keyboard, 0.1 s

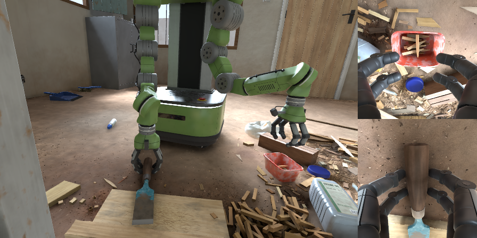R -105 406 631, 0 100 0, 99 0 11, 34, tips 18 -25 147, 18 25 147, -18 24 147, -18 -24 147. L 428 293 668, 0 100 0, -16 0 99, 54, tips 18 35 135, 18 -35 135, -18 -35 135, -18 35 135. Camera 439, 1 31 95, 100 -4 0

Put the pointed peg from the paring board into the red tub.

R> z12 thumb 0 -2 0 index 0 2 0 middle 0 3 0 ring 0 -3 0
